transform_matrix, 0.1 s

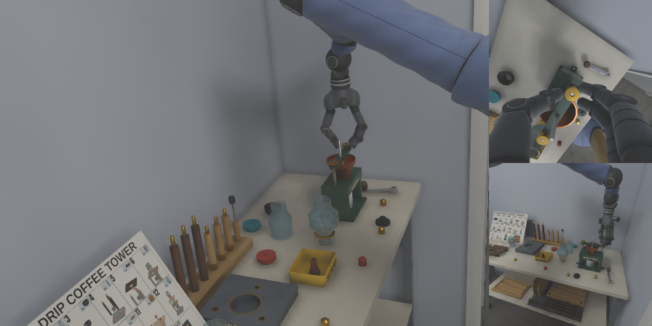R 374 -970 989, -1 0 -100, -100 -7 1, 26, tips 0 -25 176, 15 24 178, -15 24 177. Base. Camera 506 687 1620, 11 -92 -37, -99 -6 -13
matrix: 0.074 -0.997 -0.011 0.374 -0.997 -0.074 0.000 -0.970 -0.001 0.011 -1.000 0.989; gripper: 0.026; thumb: 0.000 -0.025 0.176; index: 0.015 0.024 0.178; middle: -0.015 0.024 0.177
base: 0.000 0.000 0.000

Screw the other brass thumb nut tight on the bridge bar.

matrix: 0.504 -0.864 -0.007 0.373 -0.864 -0.504 0.004 -0.968 -0.007 0.004 -1.000 0.988; gripper: 0.019; thumb: 0.000 -0.020 0.176; index: 0.015 0.020 0.178; middle: -0.015 0.021 0.177
